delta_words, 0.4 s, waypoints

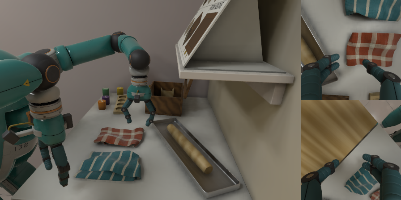R -208 335 388, 0 100 0, -64 0 77, 56, tips 0 -37 145, 12 36 147, -12 35 146. L -37 371 716, -1 100 -1, -99 -1 10, 55, tips 0 37 145, 12 -36 147, -12 -36 146. Base. Camera 1269, 1 37 93, 100 -2 0

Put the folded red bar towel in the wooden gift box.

R up 1 open 1t500500500i500501500m500501500 L left 3 down 8 near 14 tipaway 0 open 1t500501500i500500500m500500500 B500500500
